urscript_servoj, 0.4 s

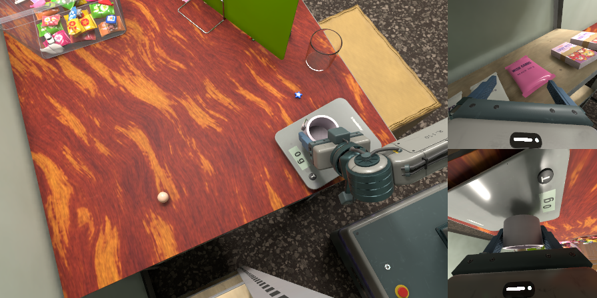R joints -4 11 92 -34 -96 -80, 395 -465 61, -13 -70 -71, 98 -18 0, 73. L joints 11 13 94 47 -43 124, 698 251 254, 84 -39 -37, -51 -79 -33, 110. Torso joints 887. Camera 699 -289 743, -11 -32 -94, -92 40 -2
servoj([-0.0720, 0.1903, 1.6006, -0.5857, -1.6701, -1.4010]) # right
rq_move(87) # right
servoj([0.1966, 0.2298, 1.6342, 0.8151, -0.7576, 2.1728]) # left
rq_move(0) # left
set_torso([0.887])

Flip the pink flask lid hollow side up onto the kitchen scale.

servoj([-0.2072, 0.1753, 1.7226, -0.6134, -1.6330, -1.4299]) # right
rq_move(110) # right
servoj([0.1995, 0.2279, 1.6291, 0.8142, -0.7578, 2.1712]) # left
